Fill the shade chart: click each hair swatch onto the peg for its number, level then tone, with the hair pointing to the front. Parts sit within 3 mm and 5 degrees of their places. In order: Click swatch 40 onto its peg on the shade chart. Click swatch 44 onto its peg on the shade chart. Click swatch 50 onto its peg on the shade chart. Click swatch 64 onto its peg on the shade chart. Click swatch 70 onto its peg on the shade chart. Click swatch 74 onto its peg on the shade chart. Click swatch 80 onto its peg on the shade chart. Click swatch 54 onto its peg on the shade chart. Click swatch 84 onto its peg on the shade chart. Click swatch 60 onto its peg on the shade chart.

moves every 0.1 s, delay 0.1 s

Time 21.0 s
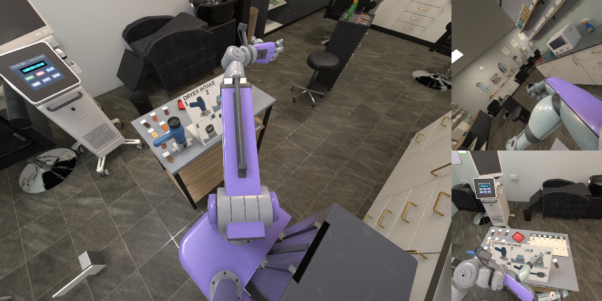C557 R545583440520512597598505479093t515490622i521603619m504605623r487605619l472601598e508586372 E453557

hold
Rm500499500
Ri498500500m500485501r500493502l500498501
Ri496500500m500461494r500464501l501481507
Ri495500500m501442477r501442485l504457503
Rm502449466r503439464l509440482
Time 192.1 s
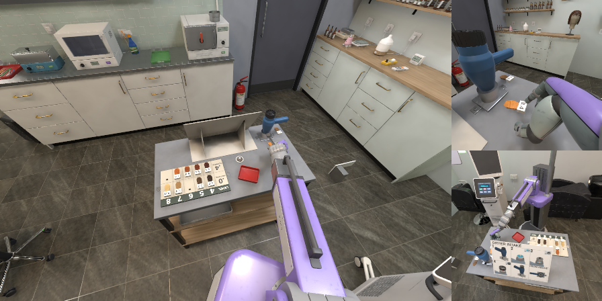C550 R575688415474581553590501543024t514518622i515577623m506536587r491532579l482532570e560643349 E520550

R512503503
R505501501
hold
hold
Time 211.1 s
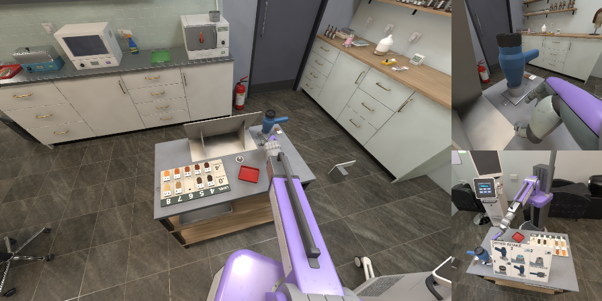C550 R561687424462577551581500559023t515518622i515577623m506536586r492531579l482532570e558645355 E520550

R552499530501497500500
R550499531501497500500
R548499531501497500500
R543500528500497500500
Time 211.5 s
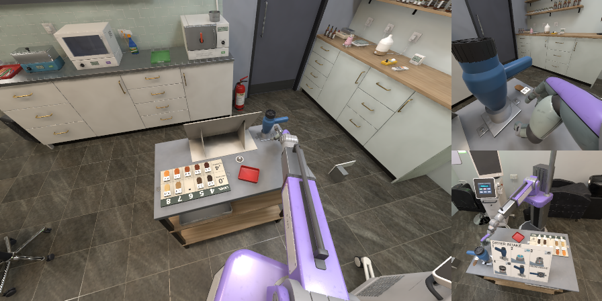C550 R582687436459577550578500563023t515518622i515577623m506536586r492531579l482532570e577646367 E520550

R536501524500498500500
R527503518501499500500
R518504511
R509504505
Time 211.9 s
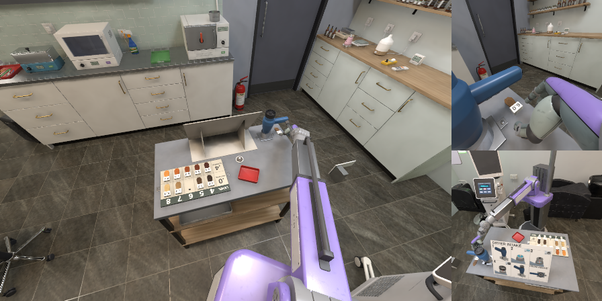C550 R596688446458577548576501565023t515518622i515577623m506536586r492531579l482532570e591647378 E520550

R504501501
hold
hold
hold
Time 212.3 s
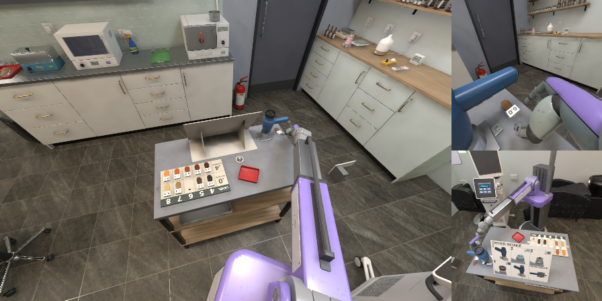C550 R599689448458576549576500565023t515518622i515577623m506536586r492531579l482532570e593648380 E520550

hold
R500499499
hold
R499498498
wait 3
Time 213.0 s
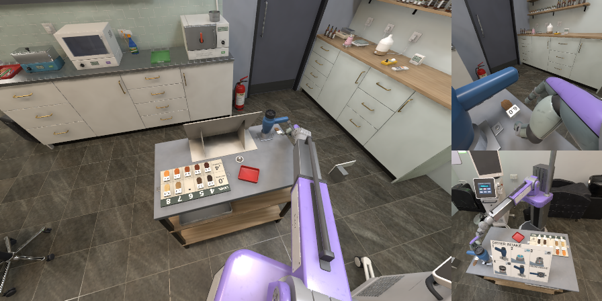C550 R598689448458576549576500565023t515518622i515577623m506536586r492531579l482532570e593648379 E520550

R497502508500501500500t500498500i500502500
R494506517500503500500
R491511524500504500500
R491514524500504500500
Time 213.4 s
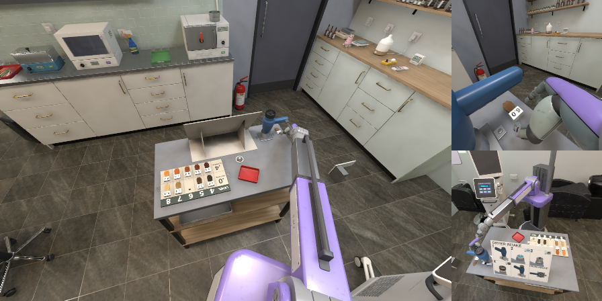C550 R597691452459576550577500563026t515517622i515578623m506536586r492531579l482532570e592649383 E520550

R494517516500503500500
R496518508500503500500
R499515501
R500510499
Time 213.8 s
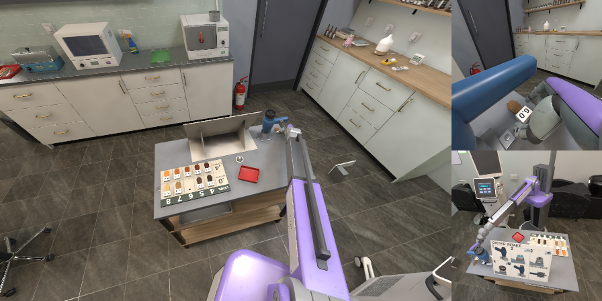C550 R595698458461577551580500560026t515516622i515578623m506536586r492531579l482532570e588655390 E520550

R501505499
hold
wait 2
Rt500504500i500497500
Rt500507500i500493500
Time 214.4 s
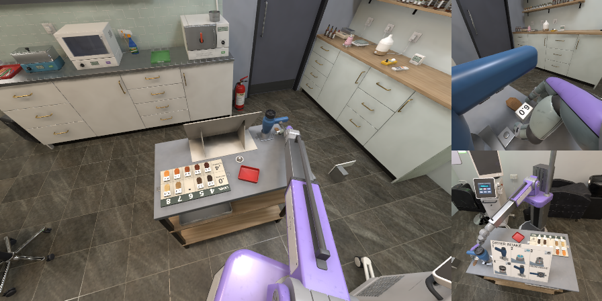C550 R595700459461577551580500560026t515516622i515578623m506536586r492531579l482532570e588658390 E520550

Rt500510500i500490500
Rt500510500i500489499
Rt500506500i500496500
Rt501512496i502484497m500499498r500499498l500500499
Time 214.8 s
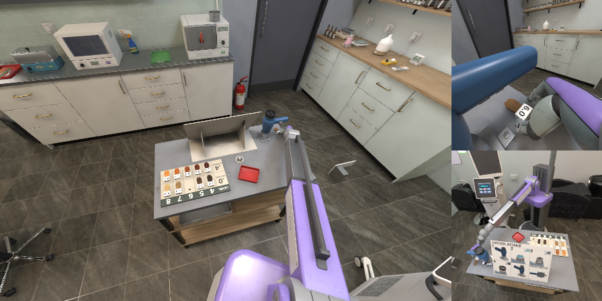C550 R595700459461577551580500560015t515524622i515570623m506536586r492531579l482532570e588658390 E520550

Rt503528488i505468490m500498496r500499496l501499496
Rt505538480i508456481m500498496
Ri507459482m500498496r500499496l502499496
Rt506539481i507458481m500498496r500499496l501500496
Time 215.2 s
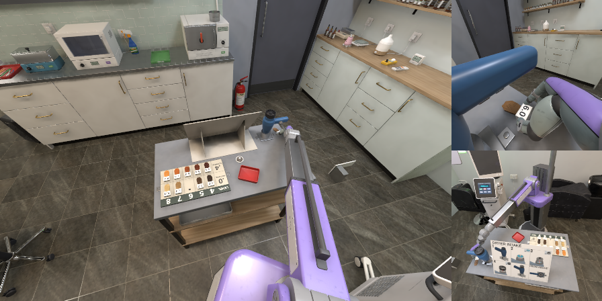C550 R595700459461577551580500560010t514526621i516567623m507534583r492530575l483532566e588658390 E520550

Rm500499496r500499496l501499496
Rt507538481m500499496r500499496l501499496
Rm500499496r500499496l501500496
R501497498m500499496r500499496l501500497
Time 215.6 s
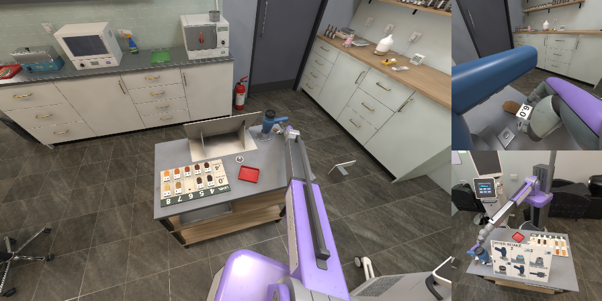C550 R595700459461577551580500560009t514526621i516568623m507533578r492529571l484530561e588658390 E520550

R503489493m500499496r500499496l500500497
R506480485m500499496r500499496l500500498
R509475470
R511474457m500500497r500500497
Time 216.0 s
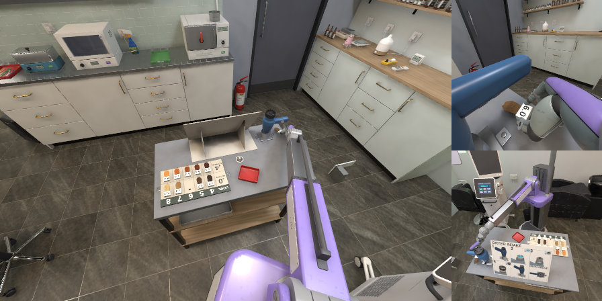C550 R596695455461577551580500560009t514526621i515568623m507532573r492528567l484531557e588655388 E520550

R508477448
R502479446
R484484451500501500500m500501498r500501498
R468488457
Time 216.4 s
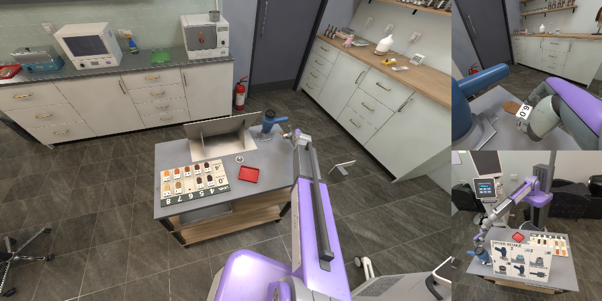C550 R598687435462577552580500560009t514526621i515568623m507532571r492528565l484531557e590647369 E520550

R454493464500502500500
R448496470
R445498475500502501500
R444499477
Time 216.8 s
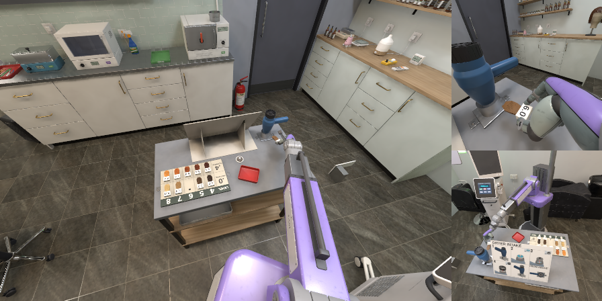C550 R580685422463576553582500557009t514526621i515568623m507533570r492529565l484531557e575643354 E520550

R444499478500501500500
R444499477500502500500
R444499477t508538481r499500498
R444500477500502501500
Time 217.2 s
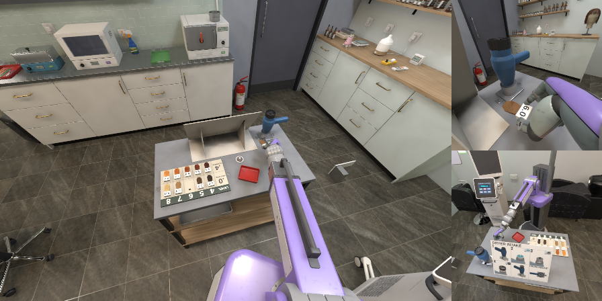C550 R558684413465576554584500555009t514526621i515568623m507533570r492529565l484531557e556643345 E520550

R446500478
R445499478500502501500
R445499478
R445499478500502500500
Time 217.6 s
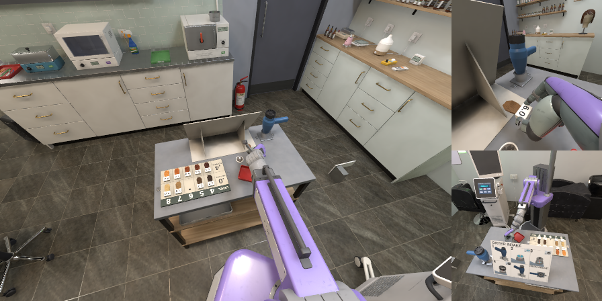C550 R536684405466576555585500552009t516526621i515567623m507533570r492528565l483531557e537643337 E520550

R445499477
R445499476500502501500
R446499475
R447500474500501501500
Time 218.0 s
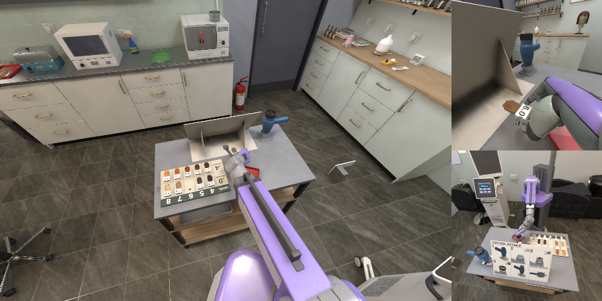C550 R514684396468576557587500550009t517526621i515567623m507533570r492528565l483531557e518643329 E520550

R448500472499501500500
R449500471499502500500
R449500468
R451500466500501501500
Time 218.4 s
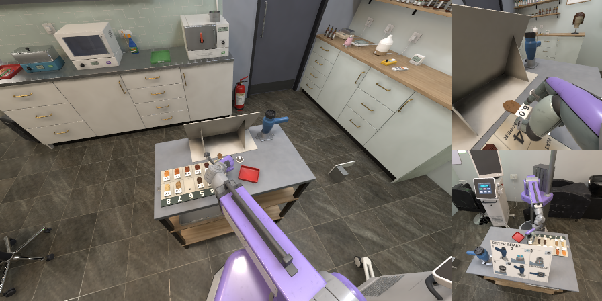C550 R494684385469576558588500547009t517526621i515567623m507533570r492528565l483531557e501643321 E520550

R454500463500501501500
R456500461499502501500
R457501460
R457503459499501500500t504538481
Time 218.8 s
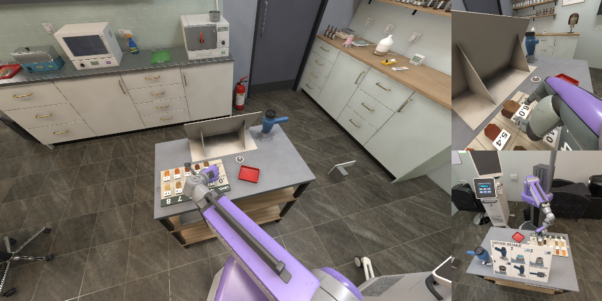C550 R475684371470575559589500545009t517526621i515567623m507533570r492528565l483531557e485643310 E520550

R459506460
R460510463
R469516471499500501500
R479521480
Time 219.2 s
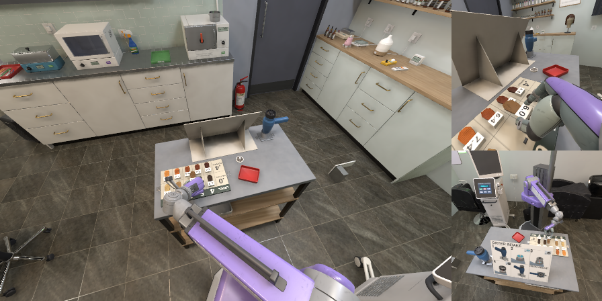C550 R459687356471575560590499544009t516526621i515567623m507533570r492528565l483531557e471645298 E520550

R489521489
R496517495499500500500
R500509499
hold
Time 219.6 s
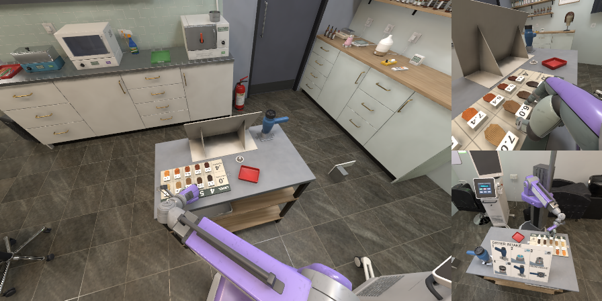C550 R455694352471575559590500544009t516526621i515567623m507533570r492528565l483531557e466651294 E520550

hold
R502500500
hold
hold
hold
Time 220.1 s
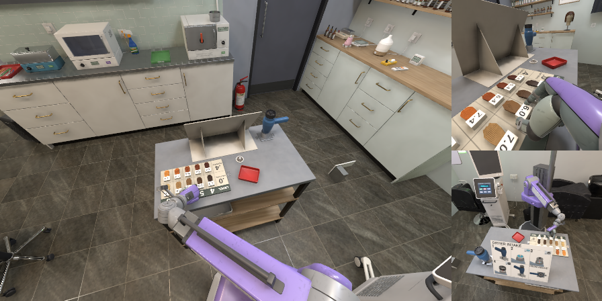C550 R455695352471575559590500544009t516526621i515567623m507533570r492528565l483531557e466652294 E520550

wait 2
R501500501
Rt503538481i508457481
R501499501
hold
R501499500
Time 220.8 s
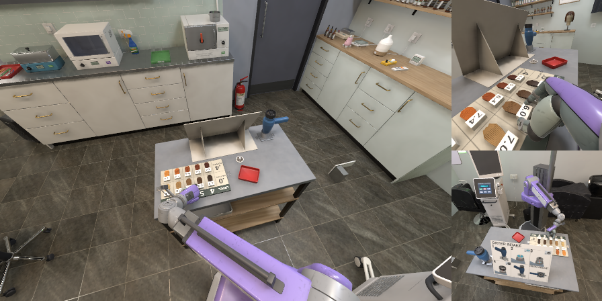C550 R455695352471575559590500544009t512527621i515568623m507533570r492528565l483531557e466652294 E520550

Rt509536482
R501500500500499500500
R501502500500498499500
R501503500500498499500
